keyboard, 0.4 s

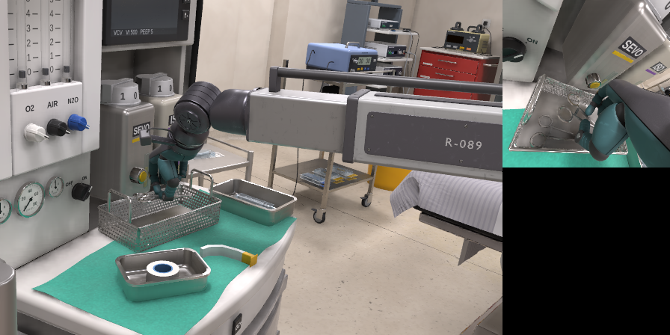R -130 391 972, 1 100 -2, -47 2 88, 0, tips 18 36 104, 19 60 105, 7 33 76, -8 29 69, -17 31 61. Camera 463, 3 30 95, 99 -11 0

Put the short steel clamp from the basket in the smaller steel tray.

> d28 r5 s82
